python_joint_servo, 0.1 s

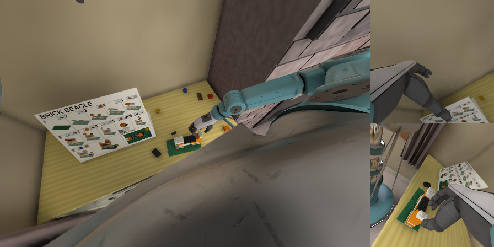R joints 37 76 -80 127 56 -26 -12, 270 -225 861, 0 1 -100, 41 91 1, 39, tips 14 19 124, 23 72 126, 6 73 125. L joints 98 -13 -37 63 26 -115 43, 542 -31 1323, 0 0 -100, -100 0 0, 96, tips 15 12 123, 21 -106 124, 4 -106 125. Torso joints 379. Base. Camera 100 -34 1416, 40 -25 -88, -53 -85 0
right.servo_j([0.638, 1.331, -1.402, 2.222, 0.986, -0.452, -0.211])
right.gripper.move(0.039)
right.move_thumb(0.014, 0.019, 0.124)
right.move_index(0.023, 0.072, 0.126)
right.move_middle(0.006, 0.073, 0.125)
left.servo_j([1.716, -0.227, -0.641, 1.102, 0.462, -2.009, 0.758])
left.gripper.move(0.096)
left.move_thumb(0.015, 0.012, 0.123)
left.move_index(0.021, -0.106, 0.124)
left.move_middle(0.004, -0.106, 0.125)
torso.move(0.379)
base.move(0.000, 0.000, 0.000)

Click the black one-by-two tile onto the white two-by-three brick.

right.servo_j([0.638, 1.336, -1.390, 2.241, 0.961, -0.478, -0.177])
right.gripper.move(0.047)
right.move_thumb(0.015, 0.015, 0.124)
right.move_index(0.024, 0.077, 0.125)
right.move_middle(0.006, 0.078, 0.125)
